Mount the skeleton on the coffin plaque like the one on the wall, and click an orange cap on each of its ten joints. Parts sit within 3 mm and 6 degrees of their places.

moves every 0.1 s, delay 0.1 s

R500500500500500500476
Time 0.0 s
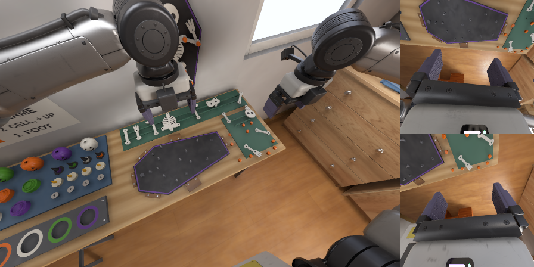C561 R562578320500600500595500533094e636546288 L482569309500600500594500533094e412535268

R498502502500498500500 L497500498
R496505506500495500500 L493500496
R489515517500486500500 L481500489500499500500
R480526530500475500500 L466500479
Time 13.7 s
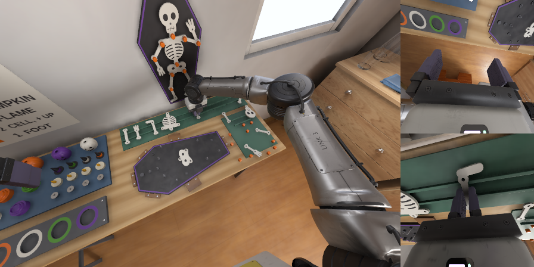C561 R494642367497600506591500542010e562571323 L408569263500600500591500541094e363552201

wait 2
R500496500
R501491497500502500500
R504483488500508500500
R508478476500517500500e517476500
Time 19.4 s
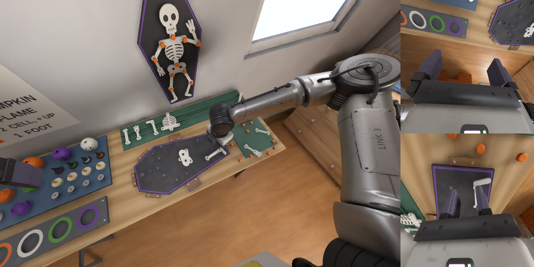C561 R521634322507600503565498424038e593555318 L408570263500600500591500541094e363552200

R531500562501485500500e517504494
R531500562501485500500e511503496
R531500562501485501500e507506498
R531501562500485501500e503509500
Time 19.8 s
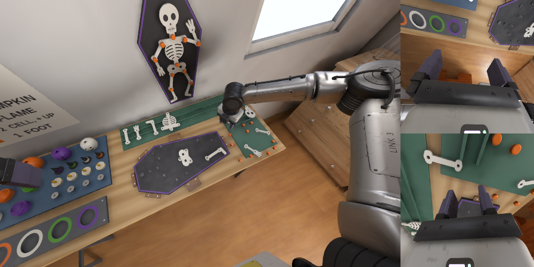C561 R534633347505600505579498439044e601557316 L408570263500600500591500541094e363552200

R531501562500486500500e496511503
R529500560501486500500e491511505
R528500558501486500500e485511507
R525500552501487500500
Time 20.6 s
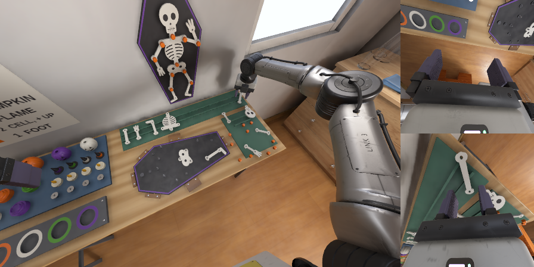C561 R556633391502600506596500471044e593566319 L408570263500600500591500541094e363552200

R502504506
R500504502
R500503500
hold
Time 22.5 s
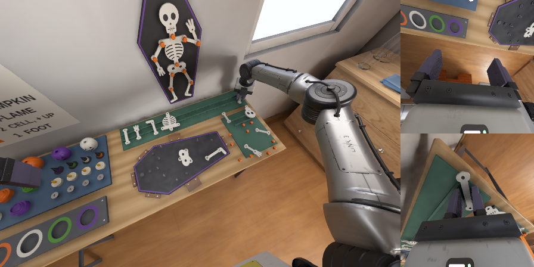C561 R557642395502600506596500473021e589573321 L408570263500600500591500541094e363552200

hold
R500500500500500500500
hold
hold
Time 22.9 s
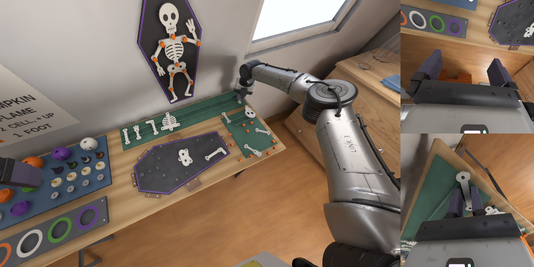C561 R557642395502600507596500473014e589573321 L408570263500600500591500541094e363552200

hold
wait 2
R499496499
R498491497500498500500
R493482488500492500500e511483497 Le500499500
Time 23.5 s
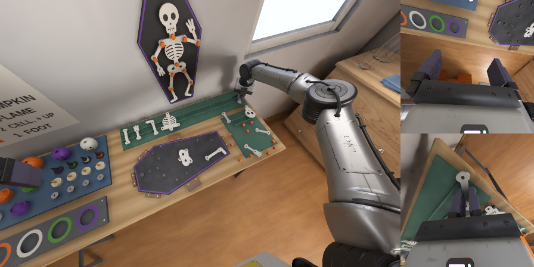C561 R557642395502600507596500473011e589572321 L408570263500600500591500541094e363552200

R486478477500485500500
R475481462500476500500
R467490449499468500500
R462496441499463500500e517487493
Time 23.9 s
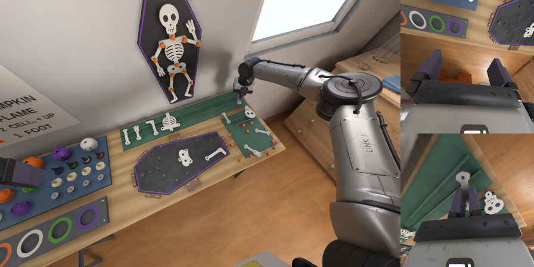C560 R551635386501600507600500493011e596565318 L408570263500600500591500541094e363552200

R461499440499462500500e510488495
R461500440499462500500
R461500440499463500500
R461500440499462501500
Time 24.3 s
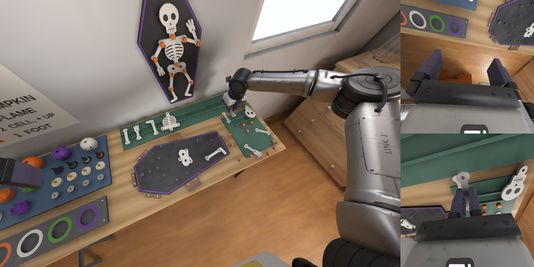C561 R536633362497600507589499545011e601560316 L408570263500600500591500541094e363552200

R461500440499462501500e489496504
R461500440499462500500e483494506
R461500440500462500500e476495508
R461500440500462500500
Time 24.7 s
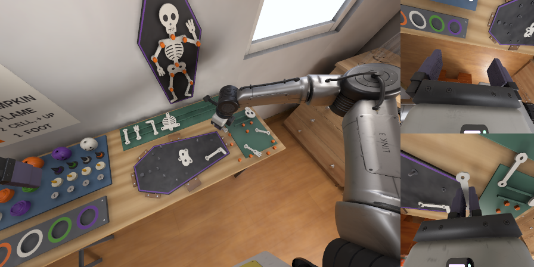C561 R520633337494600504554500584011e597559317 L408570263500600500591500541094e363552200

R462500442499464500500
R467501448499468500500
R472501456499472500500
R479501467500479500500e474498505
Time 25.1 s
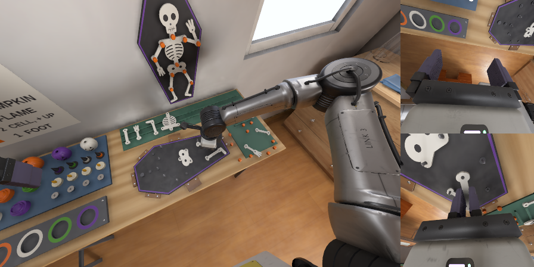C561 R505634313494600501506500600011e584559321 L408570263500600500591500541094e363552200

R485502478500486500500e479498503
R492505487500492500500
R496507494499496500500
R499506498
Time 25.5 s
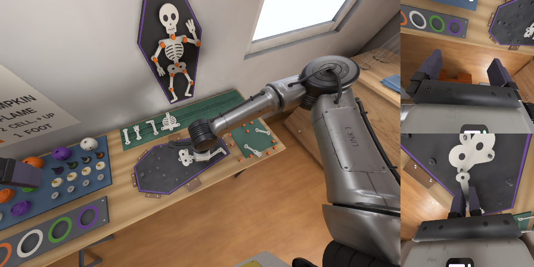C561 R499635303494600499483500599011e575559322 L408570263500600500591500541094e363552200

R500504500
hold
hold
hold
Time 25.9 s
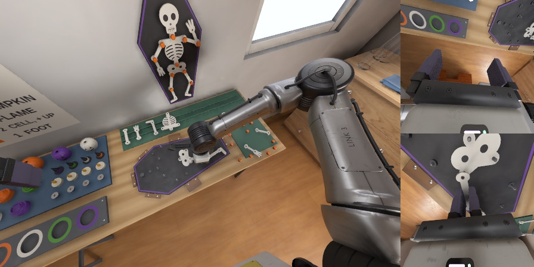C561 R498636302494600498482501598011e575560323 L408570263500600500591500541094e363552200

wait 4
R500502500
R500504500
R501507500
R501508500
R500509500
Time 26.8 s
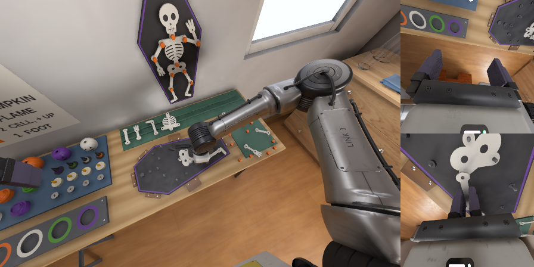C561 R499638302494600498482501598011e574561323 L408570263500600500591500541094e363552200

R500509500
R500508500
R500506500
hold
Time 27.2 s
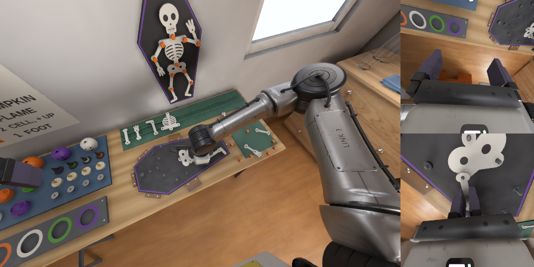C561 R499641302494600498482501598011e574563323 L408570263500600500591500541094e363552200

hold
R500501500499500500510
R500501500499500500507
R500501500500500500500
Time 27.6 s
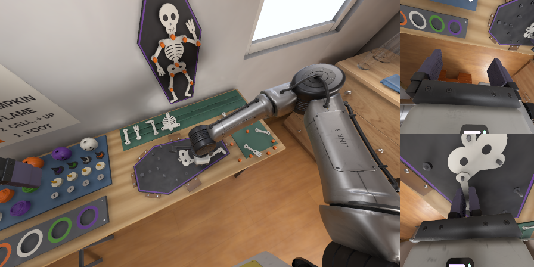C561 R499642302493600498482501598011e574564323 L408570263500600500591500541094e363552200

hold
hold
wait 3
R500496500
R500492500
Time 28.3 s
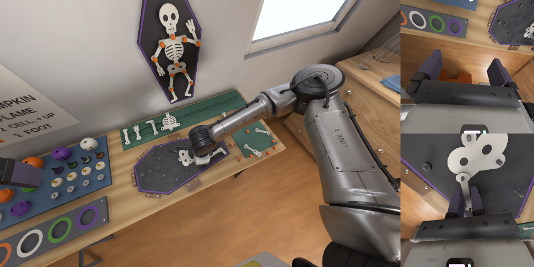C561 R499642302493600498482501598018e574564323 L408570263500600500591500541094e363552200

R498484503500502500500
R494479508500505499540
R485482521500512499540e491487500
R474489533500520499540e482494501
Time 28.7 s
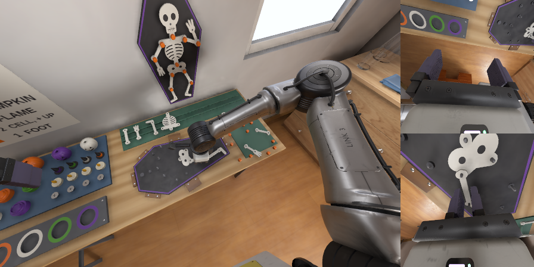C561 R497635304494600498487501599018e573559323 L408570263500600500591500541094e363552200

R466496545500527498540e471499501
R462499550500532498540
R460499553501533498540
R459500554501534498539
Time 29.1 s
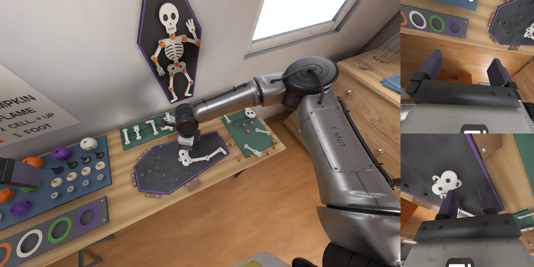C561 R485633320496600500520501598048e564559323 L408570263500600500591500541094e363552200

R460501553500533498500e452511495
R462500550500531499500e453511492
R467500544500527499500e453513490
R472501537500523499500e456515488
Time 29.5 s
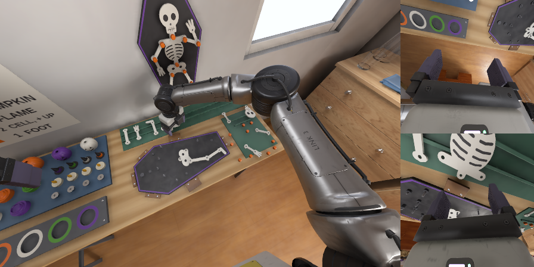C561 R469634342499600500562500578084e545564321 L408570263500600500591500541094e363552200

R480502527500518499500e465513489
R486502518500512500500e475508490
R492505510501506500500e484508494
R496506505501503500500e493506496
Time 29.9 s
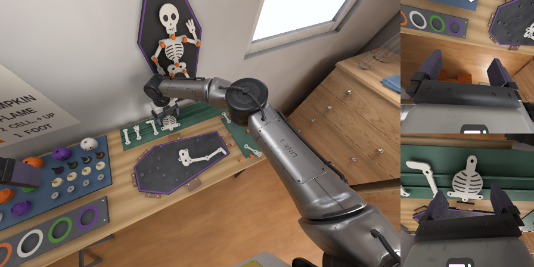C561 R459634354500600499581501558087e528570316 L408570263500600500591500541094e363552200

R499505502
R500502501
hold
hold
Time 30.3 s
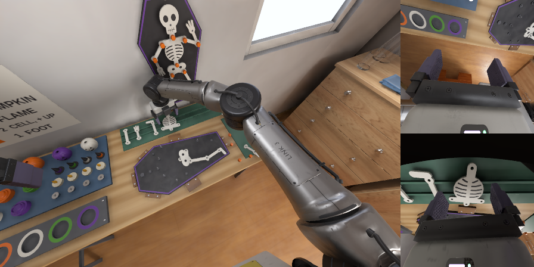C561 R459636355500600500582500557087e528572315 L408570263500600500591500541094e363552200

hold
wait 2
R500504500500500500492
R501509500
R501512500
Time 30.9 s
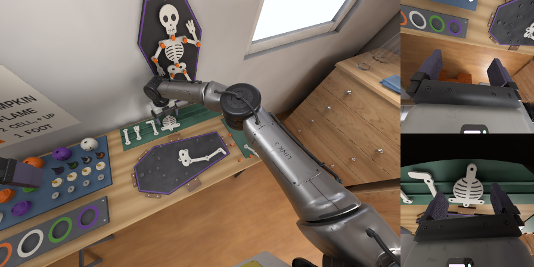C561 R459637355500600500582500557087e528572315 L408570263500600500591500541094e363553200

R501512500
R500511500
R500510500
R500506500
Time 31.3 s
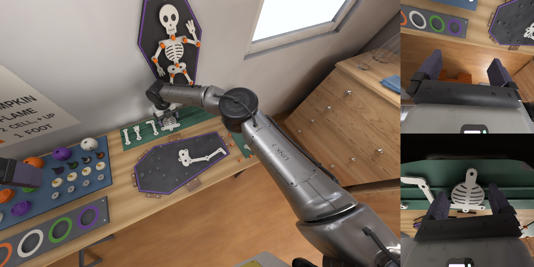C561 R459642355500600500582500557079e527575315 L408570263500600500591500541094e363552200

R500504500
hold
R500501500500500500460
R500500500500500500460
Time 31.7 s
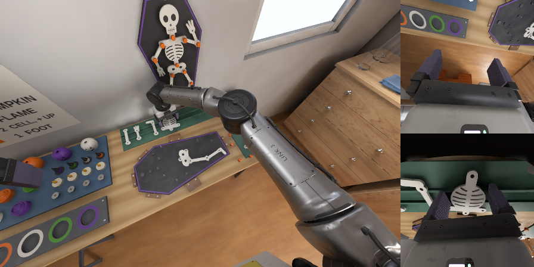C561 R459643355500600500582500557075e527576315 L408570263500600500591500541094e363552200

R500500500500500500460
R500500500500500500490
R500500500500500500490
R500500500500500500490
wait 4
R500496500
R500491498500502500500
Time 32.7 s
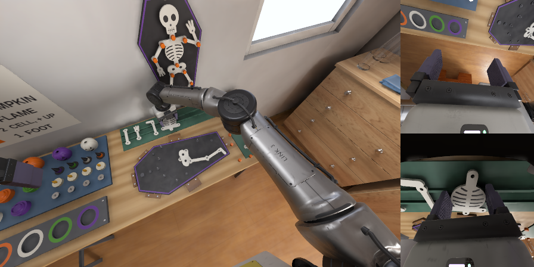C561 R459643355500600500582500557069e527576315 L408570263500600500591500541094e363552200

R502482490500508500500
R504477479500516500500e519475509
R507480463500527500500e525469509
R509488451500536500500e524473508
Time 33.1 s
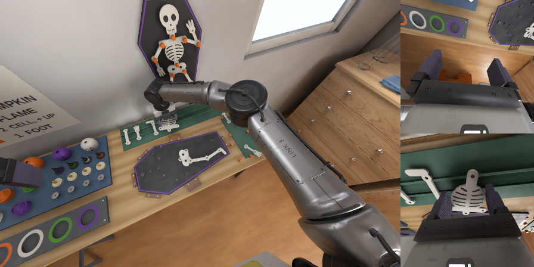C561 R460636349500600501590500543069e531570317 L408570263500600500591500541094e363552200

R510495442499542500500e520478506
R510498440499544500500e514479503
R510501440499545500500e508479500
R510501441499544500500e503480498
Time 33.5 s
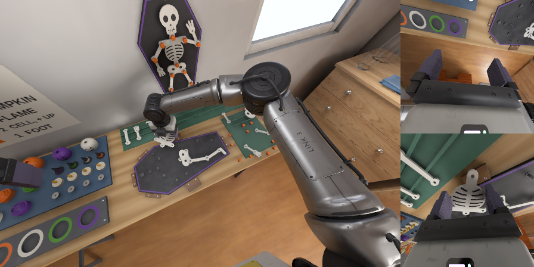C561 R464634326500600501599500485069e540560319 L408570263500600500591500541094e363552200

R509500446499541500500
R508500452499536500500
R505501463500527500500
R504501474500519500500
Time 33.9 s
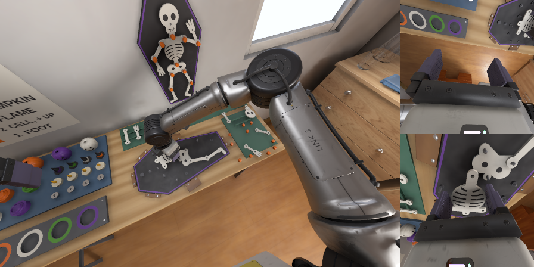C561 R468633305500600500577500436069e540552319 L408570263500600500591500541094e363552200

R502503485499512500500
R501505493499506500500
R501505498
R500503500
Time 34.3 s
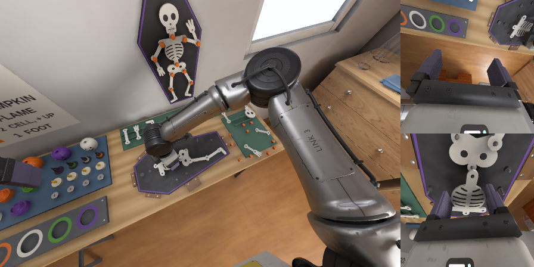C561 R468635299500600500566500425069e539551318 L408570263500600500591500541094e363552200

R500502500
hold
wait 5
R500501500
R500503500501500499500
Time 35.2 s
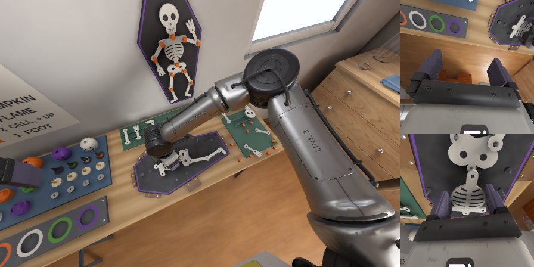C561 R468636299500600500566500425069e539552318 L408570263500600500591500541094e363552200

R499506500
R499507500e496501499
R500508500e496502499
R500508500
